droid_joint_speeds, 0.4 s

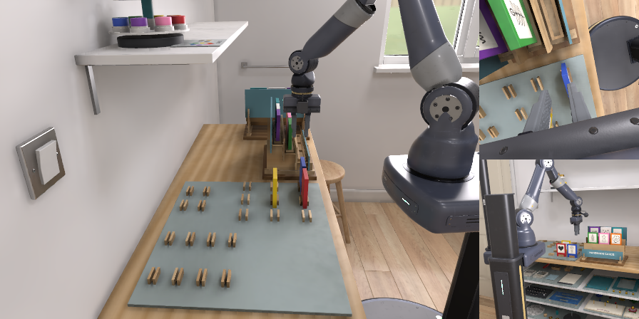R joints 41 34 100 0 47 -124, 362 -264 190, 0 0 -100, -99 13 0, 26. Torso joints 591. Base. Camera 595 812 581, -3 -91 -40, -100 5 -2

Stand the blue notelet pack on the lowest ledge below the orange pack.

[-0.15, 0.18, 0.25, 0.01, -0.43, 0.14, 0.76, 0.000, 0.000, 0.000, 0.000]
